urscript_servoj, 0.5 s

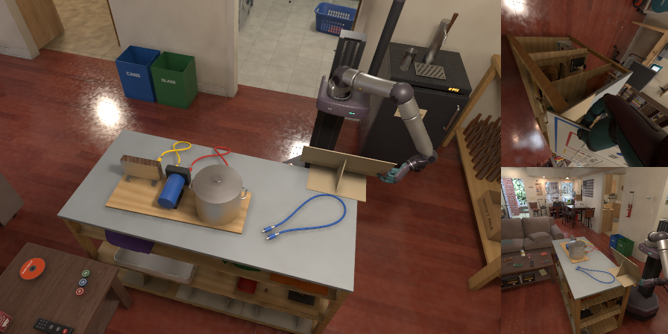R joints -47 72 17 69 119 -88 -133, 416 283 73, -18 -93 -32, 87 0 -50, 0, tips 14 38 123, 18 50 124, 7 50 124, -10 41 57, -21 41 52. Torso joints 749. Base. Camera 1651 -125 1325, -65 -14 -75, -26 97 4
servoj([-0.8236, 1.2619, 0.2984, 1.2074, 2.0759, -1.5438, -2.3169])
rq_move(255)
set_thumb([0.014, 0.038, 0.123])
set_index([0.018, 0.050, 0.124])
set_middle([0.007, 0.050, 0.124])
set_ring([-0.010, 0.041, 0.057])
set_little([-0.021, 0.041, 0.052])
set_torso([0.749])
set_base([0.000, 0.000, 0.0000])

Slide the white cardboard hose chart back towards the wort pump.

servoj([-0.7326, 1.1591, 0.2594, 1.4773, 2.0309, -1.4042, -2.2235])
set_thumb([0.017, 0.065, 0.111])
set_index([0.020, 0.037, 0.118])
set_middle([0.005, 0.038, 0.117])
set_ring([-0.010, 0.043, 0.056])
